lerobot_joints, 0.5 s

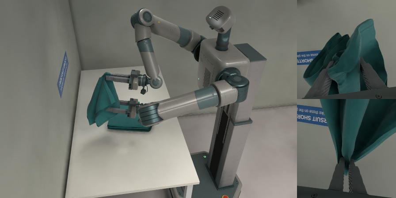R joints 123 -4 -135 124 -143 113 -31, 661 -62 1264, 96 -28 9, 28 96 0, 10. L joints 85 7 -129 110 -23 -97 124, 678 -69 1065, 96 -28 9, 28 96 0, 60. Torso joints 787. Base. Camera 694 1141 2007, -16 -78 -60, -98 21 -1
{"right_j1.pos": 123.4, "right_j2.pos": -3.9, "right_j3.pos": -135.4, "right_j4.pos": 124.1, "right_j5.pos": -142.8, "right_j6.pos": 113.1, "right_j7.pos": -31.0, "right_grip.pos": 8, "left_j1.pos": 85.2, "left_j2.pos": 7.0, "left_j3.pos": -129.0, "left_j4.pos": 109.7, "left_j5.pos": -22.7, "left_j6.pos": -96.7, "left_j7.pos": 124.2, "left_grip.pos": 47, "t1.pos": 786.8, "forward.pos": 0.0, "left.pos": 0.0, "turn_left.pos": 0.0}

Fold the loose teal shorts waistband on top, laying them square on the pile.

{"right_j1.pos": 123.4, "right_j2.pos": -3.9, "right_j3.pos": -135.4, "right_j4.pos": 124.1, "right_j5.pos": -142.9, "right_j6.pos": 113.2, "right_j7.pos": -30.9, "right_grip.pos": 5, "left_j1.pos": 85.2, "left_j2.pos": 7.0, "left_j3.pos": -129.0, "left_j4.pos": 109.6, "left_j5.pos": -22.7, "left_j6.pos": -96.7, "left_j7.pos": 124.2, "left_grip.pos": 47, "t1.pos": 786.9, "forward.pos": 0.0, "left.pos": 0.0, "turn_left.pos": 0.0}
